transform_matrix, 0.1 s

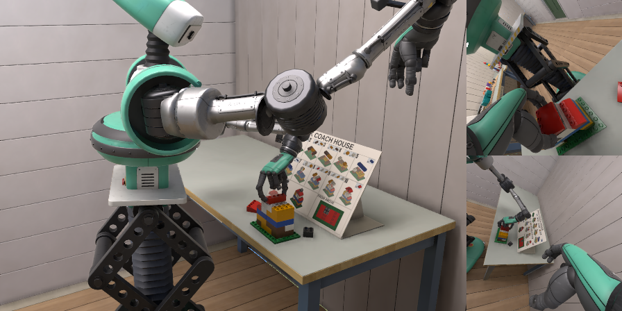R 524 -308 1286, 0 1 -100, 27 96 1, 77, tips 15 1 124, 24 93 125, 6 92 125, -10 40 66, -22 39 59. L 367 105 885, 4 -17 -98, 97 24 0, 58, tips 15 -11 124, 23 -83 126, 6 -83 125, -10 -43 56, -22 -42 51. Base. Camera -20 -1161 1426, 19 94 -30, 98 -20 -1
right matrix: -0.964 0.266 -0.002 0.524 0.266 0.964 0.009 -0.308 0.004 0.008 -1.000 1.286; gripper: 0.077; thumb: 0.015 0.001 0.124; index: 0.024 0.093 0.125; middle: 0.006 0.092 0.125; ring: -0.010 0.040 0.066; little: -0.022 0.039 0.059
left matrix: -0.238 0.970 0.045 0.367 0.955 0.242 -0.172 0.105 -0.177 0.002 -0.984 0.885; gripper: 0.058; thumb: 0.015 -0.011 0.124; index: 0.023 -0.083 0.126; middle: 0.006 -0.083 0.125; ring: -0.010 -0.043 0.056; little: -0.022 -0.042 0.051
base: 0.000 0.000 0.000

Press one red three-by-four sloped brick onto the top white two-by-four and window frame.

right index: 0.024 0.094 0.125; little: -0.021 0.040 0.059
left matrix: -0.238 0.970 0.045 0.367 0.955 0.243 -0.170 0.105 -0.176 0.002 -0.984 0.886; gripper: 0.043; thumb: 0.017 -0.042 0.118; index: 0.022 -0.067 0.124; middle: 0.006 -0.068 0.122; little: -0.021 -0.041 0.051
